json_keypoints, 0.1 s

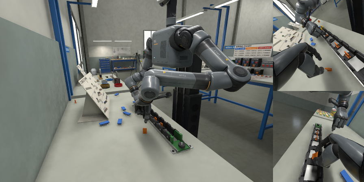R 259 49 50, -35 20 -92, 23 97 12, 8, tips 17 29 123, 25 62 125, 6 44 68, -13 42 61. L 349 254 87, 0 -4 -100, 0 100 -4, 12, tips 17 -26 123, 25 -66 125, 6 -44 75, -13 -40 67. Base. Camera 578 838 410, -30 -91 -27, -95 32 -3
{"right": {"points": [300.3, 25.9, 159.9, 255.4, 35.9, 48.2, 261.7, 62.9, 51.6], "thumb": [16.9, 28.8, 123.5], "index": [24.9, 62.1, 124.9], "middle": [5.6, 44.3, 68.2], "ring": [-13.3, 41.5, 61.2]}, "left": {"points": [348.5, 259.2, 206.5, 349.1, 270.1, 86.0, 349.0, 238.1, 87.3], "thumb": [17.1, -26.3, 123.1], "index": [25.2, -65.9, 124.9], "middle": [5.6, -43.7, 74.7], "ring": [-13.1, -40.4, 66.7]}, "base": [0.0, 0.0, 0.000]}

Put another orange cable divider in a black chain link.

{"right": {"points": [299.5, 26.0, 156.4, 255.5, 39.8, 45.1, 260.0, 59.2, 47.6], "thumb": [17.7, 32.9, 122.5], "index": [24.3, 57.1, 123.6], "middle": [5.6, 44.3, 67.8], "ring": [-13.4, 41.5, 60.8]}, "left": {"points": [348.0, 259.3, 206.7, 348.7, 270.3, 86.1, 348.5, 238.0, 87.5], "thumb": [17.2, -26.4, 123.1], "index": [25.0, -65.8, 124.9], "middle": [5.6, -43.3, 74.5], "ring": [-13.3, -39.9, 66.1]}}
